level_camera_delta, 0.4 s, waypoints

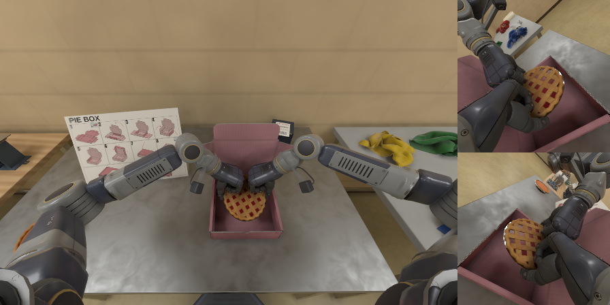R 101 510 308, 0 100 0, -100 0 -1, 0, tips 25 22 125, 20 33 77, 6 34 78, -9 30 85, -21 40 96. L 8 511 307, 0 100 0, -100 0 -1, 0, tips 28 -18 125, 20 -33 76, 6 -34 78, -9 -31 85, -21 -40 95. Base. Head 0 45. Camera 614, 0 71 71, 100 0 0

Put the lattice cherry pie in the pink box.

R499499499500500500500t500506499i500500500m500500500r500500501l501500500 L501498500500500500499t487494499i500500500m500500500r500500499l502500499 B500500500
